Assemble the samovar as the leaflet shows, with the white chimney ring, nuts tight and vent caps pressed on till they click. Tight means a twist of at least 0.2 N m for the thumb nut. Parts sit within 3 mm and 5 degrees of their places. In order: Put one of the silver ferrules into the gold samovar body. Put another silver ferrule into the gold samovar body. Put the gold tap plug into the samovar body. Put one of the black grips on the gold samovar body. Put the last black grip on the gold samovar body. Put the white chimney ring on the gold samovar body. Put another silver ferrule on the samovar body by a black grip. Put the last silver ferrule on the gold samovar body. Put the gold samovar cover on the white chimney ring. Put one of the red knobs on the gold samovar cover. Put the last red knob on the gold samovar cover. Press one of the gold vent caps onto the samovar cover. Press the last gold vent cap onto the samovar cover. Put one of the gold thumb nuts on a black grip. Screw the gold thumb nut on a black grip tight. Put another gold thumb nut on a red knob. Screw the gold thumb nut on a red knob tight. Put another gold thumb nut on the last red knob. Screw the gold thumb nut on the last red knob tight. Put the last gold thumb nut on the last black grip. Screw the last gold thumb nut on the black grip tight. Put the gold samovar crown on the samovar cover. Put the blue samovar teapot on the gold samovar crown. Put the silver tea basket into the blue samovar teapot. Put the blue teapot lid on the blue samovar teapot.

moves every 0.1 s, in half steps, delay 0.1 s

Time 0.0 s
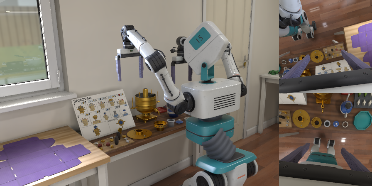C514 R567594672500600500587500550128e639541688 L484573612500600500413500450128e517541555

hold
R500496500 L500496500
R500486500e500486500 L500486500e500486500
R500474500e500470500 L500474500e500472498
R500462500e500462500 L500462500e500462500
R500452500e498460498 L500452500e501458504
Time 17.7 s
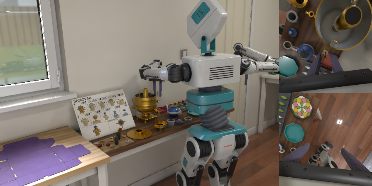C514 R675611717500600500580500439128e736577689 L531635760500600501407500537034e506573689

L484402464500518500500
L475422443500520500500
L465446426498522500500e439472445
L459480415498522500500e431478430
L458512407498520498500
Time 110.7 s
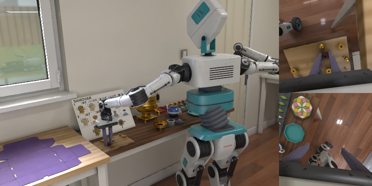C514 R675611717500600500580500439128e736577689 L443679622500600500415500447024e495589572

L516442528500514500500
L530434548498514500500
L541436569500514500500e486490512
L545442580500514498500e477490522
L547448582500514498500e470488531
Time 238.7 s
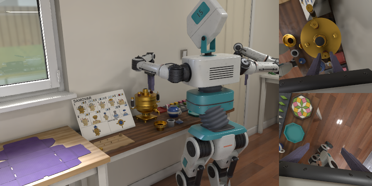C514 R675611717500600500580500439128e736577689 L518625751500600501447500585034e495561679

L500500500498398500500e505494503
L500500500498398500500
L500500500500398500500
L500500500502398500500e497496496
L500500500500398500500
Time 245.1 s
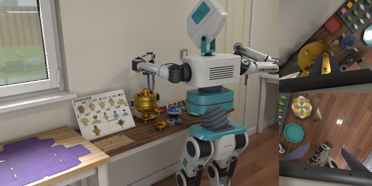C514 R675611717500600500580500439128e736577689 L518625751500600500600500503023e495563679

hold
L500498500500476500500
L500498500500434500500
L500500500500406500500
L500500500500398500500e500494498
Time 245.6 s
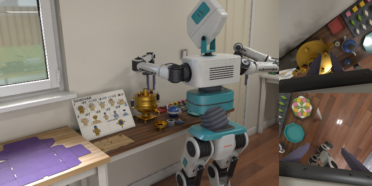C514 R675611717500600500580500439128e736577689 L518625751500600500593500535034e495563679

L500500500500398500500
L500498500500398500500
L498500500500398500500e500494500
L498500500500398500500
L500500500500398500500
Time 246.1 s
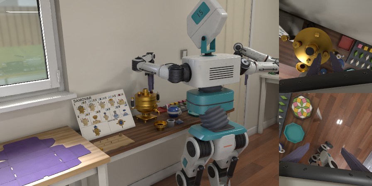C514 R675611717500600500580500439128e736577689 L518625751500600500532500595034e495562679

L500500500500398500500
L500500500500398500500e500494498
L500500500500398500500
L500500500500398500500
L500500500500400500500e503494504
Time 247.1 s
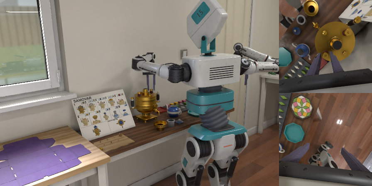C514 R675611717500600500580500439128e736577689 L518625751500600500400500494034e495560679

L500500500500398500500
L500500500500398500500e502492502
L500500500500398500500
L500498500500398500500
L500500500500398500500
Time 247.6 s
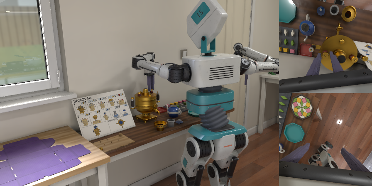C514 R675611717500600500580500439128e736577689 L518625751500600500459500409034e495559679

L500502500500398500500e499494496
L500502500500398500500
L500500500500398500500
L502498500502398500500e500490498
L500498500502422500500
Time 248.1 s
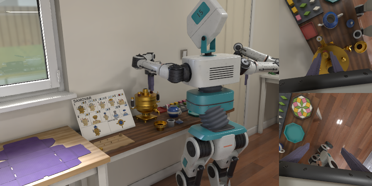C514 R675611717500600500580500439128e736577689 L518625751500600499545500410034e496558679

L498498500500464500500
L500502500
hold
hold
hold
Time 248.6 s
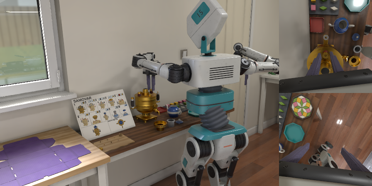C514 R675611717500600500580500439128e736577689 L518625751500600500573500432034e496557679

L500500500500500500466
hold
hold
hold
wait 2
L500500500500506500500
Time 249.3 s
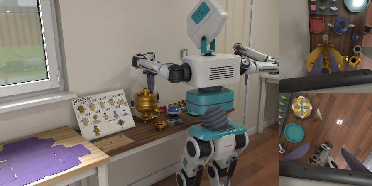C514 R675611717500600500580500439128e736577689 L518625751500600500573500432023e496557679

L500500500500544500500
L500500500500584500500
L500500500500598500500e497502496
L500500500500600500500
L500500500500602500500
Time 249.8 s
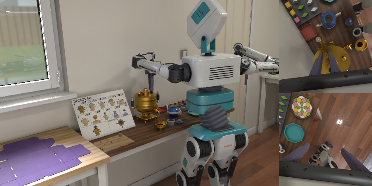C514 R675611717500600500580500439128e736577689 L518625751500600500510500401023e495558679

L500500500500602500500
L500500500500602500500e500500500
L500500500500602500500
L500500500500602500500
L500500500500602500500
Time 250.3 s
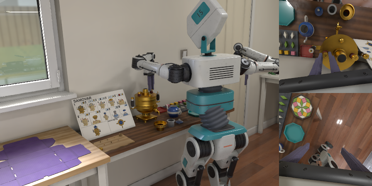C514 R675611717500600500580500439128e736577689 L518625751500600500423500436023e495560679

L500500500500602500500e500500500
L500498500500602500500
L500498500500602500500
L500498498500602500500
L500498498500602500500e500498502
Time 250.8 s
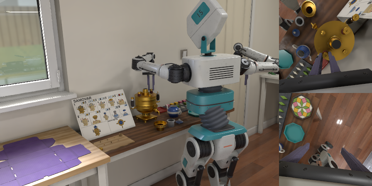C514 R675611717500600500580500439128e736577689 L518625751500600500404500529023e495561679

L500498498500602500500
L500498500500602500500
L500498500500602500500
L500498500500602500500e500498498
L498498500500602500500
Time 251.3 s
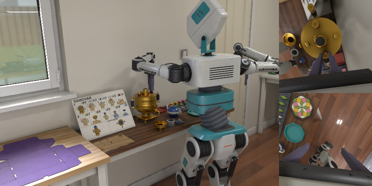C514 R675611717500600500580500439128e736577689 L518625751500600500471500596023e495562679

L498498500500602500500
L498498500500602500500
L498498500500602500500e500498498
L498498500500602500500
L498498500500602500500
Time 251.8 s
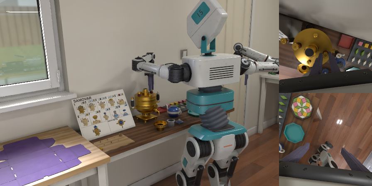C514 R675611717500600500580500439128e736577689 L518625751500600500563500577023e495562679

L498498500500602500500
L500498500500602500500e500496498
L500498500502594500500
L500498500502558500500
L500498500500520500500
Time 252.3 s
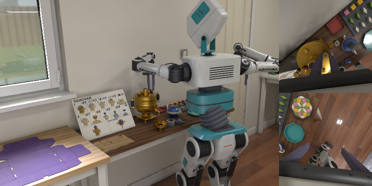C514 R675611717500600500580500439128e736577689 L518625751500600500600500507023e495563679

hold
hold
L500498500500500500511
hold
hold
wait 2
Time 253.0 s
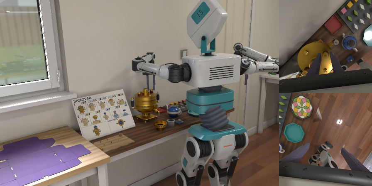C514 R675611717500600500580500439128e736577689 L518625751500600500600500503034e495563679

hold
L500500500500494500500
L500500500500456500500
L500500500500418500500
L500502500500402500500e500494498
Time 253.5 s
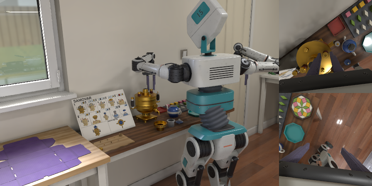C514 R675611717500600500580500439128e736577689 L518625751500600500594500535034e495563679

L500500500500398500500
L500498500500398500500
L500500500500398500500
L500502500500398500500e500492498
L500500500500398500500
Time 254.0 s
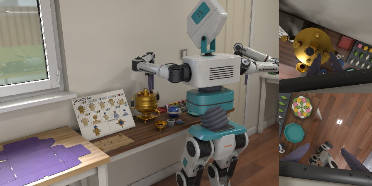C514 R675611717500600500580500439128e736577689 L518625751500600500532500595034e495563679

L500498500500398500500
L500500500500398500500
L498500500500398500500e500494498
L500500500500398500500
L500500500500398500500
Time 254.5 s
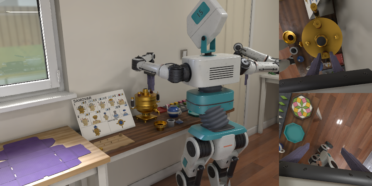C514 R675611717500600500580500439128e736577689 L518625751500600500439499579034e495561679

L500502500500398498500
L500500500500398498500e502490502
L500500498500398500500
L500498500500398500500
L500500500500398500500
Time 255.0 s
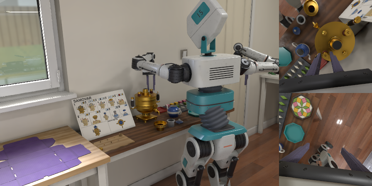C514 R675611717500600500580500439128e736577689 L518625751500600500400500493034e495560679

L500500500500398500500
L502500500500398500500e502492502
L500500500500398498500
L500500500500398498500
L500500500500398500500e502494502
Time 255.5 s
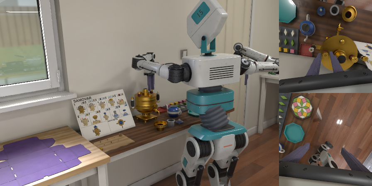C514 R675611717500600500580500439128e736577689 L518625751500600500459500409034e495559679

L500500500500398500500
L500500500500400500500
L500500500500400500500e502490500
L500500500500398500500
L500498500500404500500
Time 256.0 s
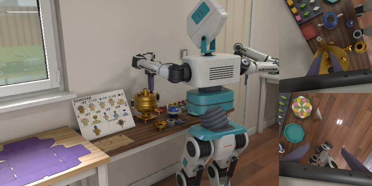C514 R675611717500600500580500439128e736577689 L518625751500600500544500410034e496558679

L500500500500442500500
L500500500500480500500
hold
hold
L500500500500502500466
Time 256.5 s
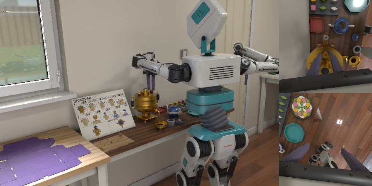C514 R675611717500600500580500439128e736577689 L518625751500600500573500432034e496557679

hold
hold
hold
hold
hold
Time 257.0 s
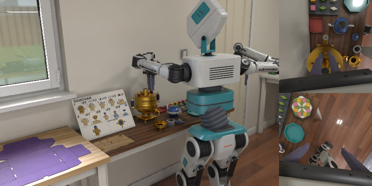C514 R675611717500600500580500439128e736577689 L518625751500600500573500432023e496557679

L500500500500506500500
L500500500502544500500
L500502500500582500500e497504496
L500502500500598500500
L500502500500602500500
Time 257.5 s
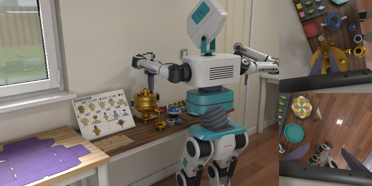C514 R675611717500600500580500439128e736577689 L518625751500600500529500404023e495558679

L500502500500602500500e500502500
L500502500500602500500
L500502500500602500500
L500502500500602500500e500502500
L500502500500602500500
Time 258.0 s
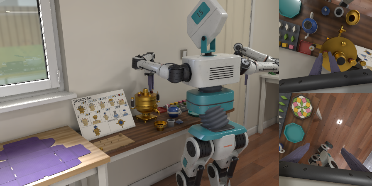C514 R675611717500600500580500439128e736577689 L518625751500600500445500417023e495559679

L500502500500602500500
L500502500500602500500
L500502500500602500500e500500500
L500502500500602500500
L500502500500602500500
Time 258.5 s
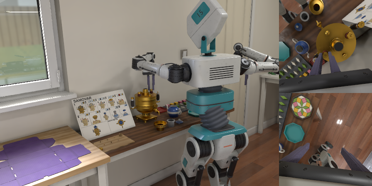C514 R675611717500600500580501439128e736577689 L518625751500600500400500510023e495560679

L500502498500602500500
L500502498500602500500e497498496
L500502500500602500500
L500502500500602500500
L500502500500604500500
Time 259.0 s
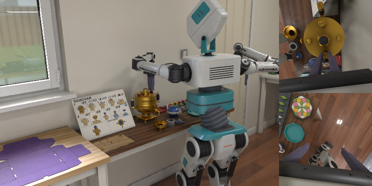C514 R675611717500600500580500439128e736577689 L518625751500600500444500583023e495561679

L498502500500604500500
L498502500500602500500e500498500
L498502500500600500500
L498502500500602500500
L498502500500602500500
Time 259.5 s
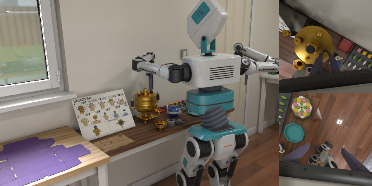C514 R675611717500600500580500439128e736577689 L518625751500600500538500592023e495562679

L498502500500602500500e500498500
L498502500500602500500
L500502500500602500500
L500502500500594500500
L500502500500558500500
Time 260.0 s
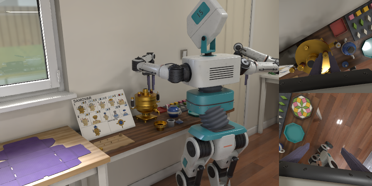C514 R675611717500600500580500439128e736577689 L518625751500600500599500512023e495563679

L500502500500520500500
L500502500500504500500
hold
hold
L500502500500498500511
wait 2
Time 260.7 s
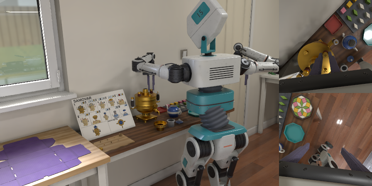C514 R675611717500600500580500439128e736577689 L518625751500600500600500502023e495563679

hold
L500500500500492500500
L500498500500456500500e500492498
L500498500500418500500
L500500502500402500500
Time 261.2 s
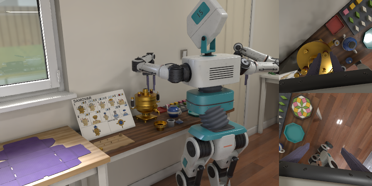C514 R675611717500600500580500439128e736577689 L518625750500600500597500526034e495563679

L500502500500398500500
L500500500500398500500e500492498
L500500500500398500500
L500498500500398500500
L500500500500398500500
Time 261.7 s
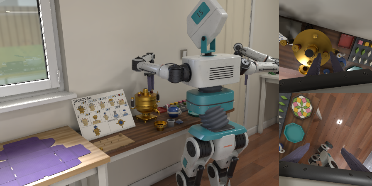C514 R675611717500600500580500439128e736577689 L518625751500600500533500595034e495562679

L500500500500398500500e500494500
L500500500500398500500
L500500500500398500500
L500500500500398500500e500496498
L500500500500398500500
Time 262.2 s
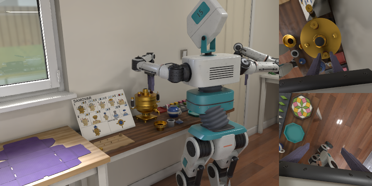C514 R675611717500600500580500439128e736577689 L518625751500600500448500585034e495562679

L500500500500398500500
L500500500500398500500e502494502
L500500500500398500500
L500500500500398498500
L500500500500398498500e500494498
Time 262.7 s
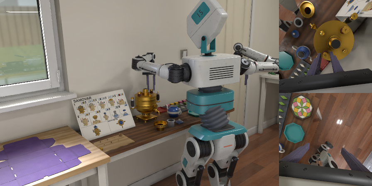C514 R675611717500600500580500439128e736577689 L518625751500600500400500494034e495561679

L500500500500398500500
L502500500500398500500
L500500500500398500500
L500500500500398500500e502490500
L500500500500398500500
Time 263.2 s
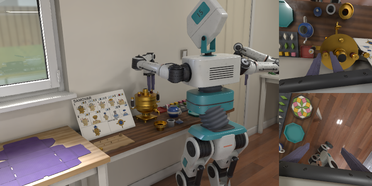C514 R675611717500600500580500439128e736577689 L518625751500600500442500419034e495560679

L500498500500400500500
L500500500500400498500
L500502500500398500500e499494496
L500502500500398500500
L502498500502406500500
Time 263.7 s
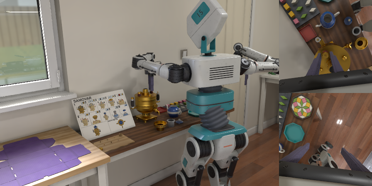C514 R675611717500600500580500439128e736577689 L518625751500600500535500406034e495558679

L500500500500440500500
L498500500500480500500
L500500500
hold
L500500500500500500466
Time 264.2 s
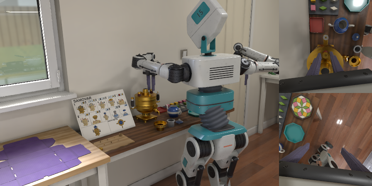C514 R675611717500600500580500439128e736577689 L518625751500600500573500431034e495558679

L500500500
hold
hold
L500500500500508500500
L500500500500546500500e500498498
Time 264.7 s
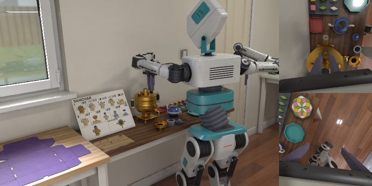C514 R675611717500600500580500439128e736577689 L518625751500600500571500430023e495558679

L500500500500586500500
L500500500500604500500
L500500500500608500500e500500500
L500500500500608500500
L500500500500606500500
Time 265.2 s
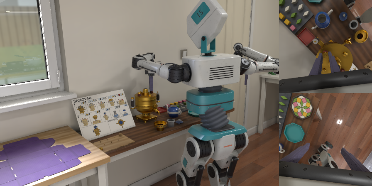C514 R675611717500600500580500439128e736577689 L518625751500600500485500401023e495559679

L500500500500606500500
L500500500500608500500e500502500
L500500500500608500500
L500500500500606500500
L500500498500606500500e498502498
